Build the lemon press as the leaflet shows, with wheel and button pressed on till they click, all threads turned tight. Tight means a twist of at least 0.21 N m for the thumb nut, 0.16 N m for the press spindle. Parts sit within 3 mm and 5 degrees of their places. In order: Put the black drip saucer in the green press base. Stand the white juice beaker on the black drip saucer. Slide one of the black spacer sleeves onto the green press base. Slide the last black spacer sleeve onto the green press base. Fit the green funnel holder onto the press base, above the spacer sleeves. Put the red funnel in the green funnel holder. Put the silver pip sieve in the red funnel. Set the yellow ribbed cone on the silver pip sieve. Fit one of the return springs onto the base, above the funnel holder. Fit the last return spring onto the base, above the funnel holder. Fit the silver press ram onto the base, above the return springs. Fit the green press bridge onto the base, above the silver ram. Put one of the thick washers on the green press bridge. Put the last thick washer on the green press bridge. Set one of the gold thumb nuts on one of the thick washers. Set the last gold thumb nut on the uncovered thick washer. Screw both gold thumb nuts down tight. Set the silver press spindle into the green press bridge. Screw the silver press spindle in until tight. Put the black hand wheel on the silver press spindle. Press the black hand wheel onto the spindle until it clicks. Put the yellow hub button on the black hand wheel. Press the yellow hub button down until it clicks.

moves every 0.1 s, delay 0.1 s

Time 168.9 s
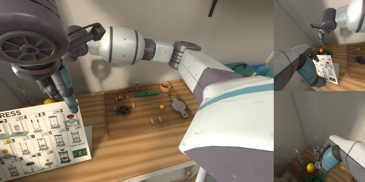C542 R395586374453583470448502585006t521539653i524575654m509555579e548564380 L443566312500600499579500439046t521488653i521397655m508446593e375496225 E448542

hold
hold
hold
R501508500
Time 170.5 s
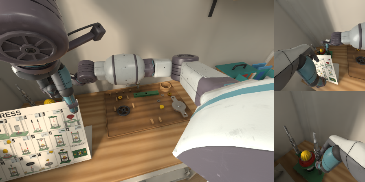C542 R395620374453583470448501585006t521539653i524575654m509555579e550577377 L443565312500600499579500439046t521488653i521397655m508446593e375496225 E448542

Rt500499500i500501500
R500500500
hold
Rt500499500i500501500
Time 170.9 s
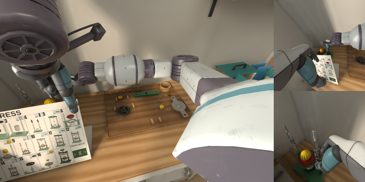C542 R395621374452583470448501585009t521537653i524577654m509555579e550578377 L443566312500600499579500439046t521488653i521397655m508446593e375496225 E448542

Rt500497500i499503500
Rt500493500i499508500m500499503
Ri499508500m500500505
Rm500500507
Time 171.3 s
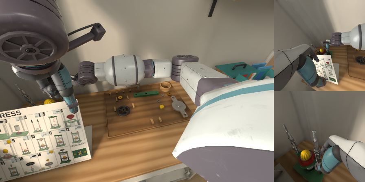C542 R395621374452583470448501585016t521532653i523582654m509555580e550578377 L443566312500600499579500439046t521488653i521397655m508446593e375496225 E448542

Rm500500508
Rm500500507
Rm500500503
Rm500500503
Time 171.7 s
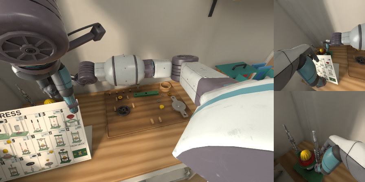C542 R395621374452583470448501585020t521530653i523586654m509555590e550578377 L443566312500600499579500439046t521488653i521397655m508446593e375496225 E448542

hold
Rm500500502
Rm500500501
R501500500
R506496504
R513492509
R520487513
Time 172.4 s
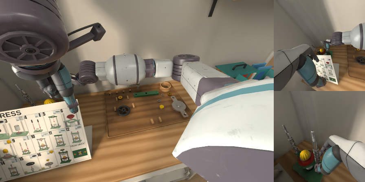C542 R397620375452583470448501585020t521530653i523586654m509554592e551577377 L443566312500600499579500439046t521488653i521397655m508446593e375496225 E448542

R522481514500499499500
R516471510501499499500e514480503
R506461504502500498500e502481504
R493451494504500493500e481481507
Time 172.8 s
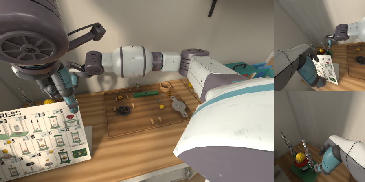C542 R403612380453583470447501585020t521530653i523586654m509554592e559571377 L443565312500600499579500439046t521488653i521397655m508446593e375496225 E448542

R483444485507499488500t500497500i499503500e459479509
R474449480509498485500t500494500i499506500e443481508
R469461480510499485500t500491500i499509500e435481505
R465479481509499486500t500492500i499508500e435485501
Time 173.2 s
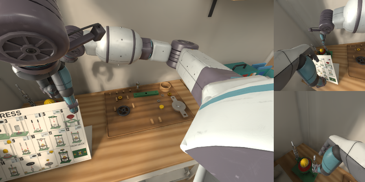C542 R397589374468592479447501585027t521526653i522590654m509554592e545563381 L443566313500600499579500439046t521488653i521397655m508446593e375496225 E448542

R464493483508499488500e438489497
R464511486508499488500e441495493
R466525488509499488500e446498490
R471539490509499488500
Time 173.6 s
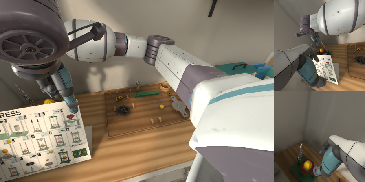C542 R383589368486599490446501584036t521519653i521597654m509554592e518558379 L443565312500600499579500439046t522488653i521397655m508446593e375496225 E448542

R479547493509499489500
R488547496506499493500
R494539499503500497500e490513494
R499529500
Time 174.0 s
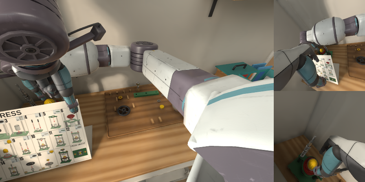C542 R376605366500600500445500583036t521519653i521597654m509554592e503562375 L443565312500600499579500439046t521488653i521397655m508446593e375496225 E448542

R500520500
R501511500
hold
R500500500
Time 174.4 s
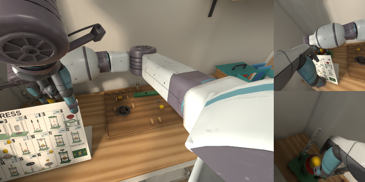C542 R375615366500600501445500584036t521519653i521597654m509554592e502566373 L443566313500600499579500439046t521488653i521397655m508446593e375496225 E448542

hold
R500500500
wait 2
R500506500
R500511500
